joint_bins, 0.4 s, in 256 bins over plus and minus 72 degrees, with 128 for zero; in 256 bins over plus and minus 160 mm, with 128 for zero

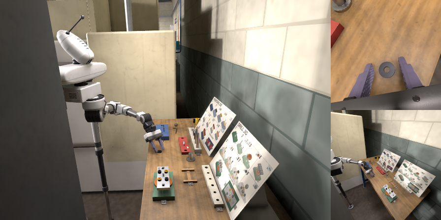R joints -106 79 102 138 103 50 4, 613 96 20, 52 -38 -76, -59 -81 0, 46. Torso joints 631. Camera 1011 -1083 699, -27 91 -32, 96 28 -3

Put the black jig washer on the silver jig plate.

128 128 128 128 128 128 128 1 128
